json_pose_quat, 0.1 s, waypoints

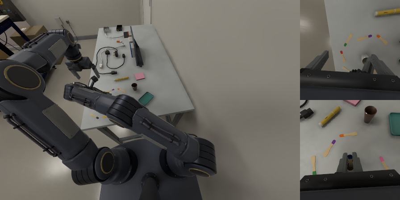R 468 244 73, 50 -39 -77, -58 -82 4, 12. L 537 345 176, 0 0 -100, 0 -100 0, 110. Camera 43 -3 618, 55 -4 -84, -8 -100 0
{"right": {"position": [0.468, 0.244, 0.073], "rotation": [0.120, 0.900, -0.278, 0.314], "gripper": 0.012}, "left": {"position": [0.537, 0.345, 0.176], "rotation": [0.001, 1.000, 0.000, -0.001], "gripper": 0.110}}

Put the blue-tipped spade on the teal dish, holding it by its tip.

{"right": {"position": [0.468, 0.245, 0.074], "rotation": [0.122, 0.902, -0.273, 0.312], "gripper": 0.000}, "left": {"position": [0.537, 0.344, 0.176], "rotation": [0.000, 1.000, 0.000, 0.000]}}
